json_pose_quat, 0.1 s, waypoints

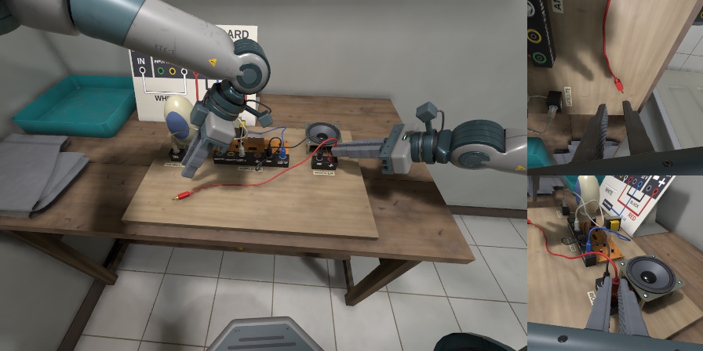R 549 -220 890, 52 69 -50, 80 -61 0, 11. L 487 151 910, -11 57 -82, -98 -18 1, 25. Camera 132 -6 1289, 65 -3 -76, -5 -100 0
{"right": {"position": [0.549, -0.220, 0.890], "rotation": [0.222, -0.776, -0.385, -0.448], "gripper": 0.011}, "left": {"position": [0.487, 0.151, 0.910], "rotation": [0.193, -0.731, 0.611, 0.235], "gripper": 0.025}}

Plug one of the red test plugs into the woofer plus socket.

{"right": {"position": [0.549, -0.220, 0.872], "rotation": [0.221, -0.778, -0.387, -0.443], "gripper": 0.000}, "left": {"position": [0.487, 0.150, 0.911]}}
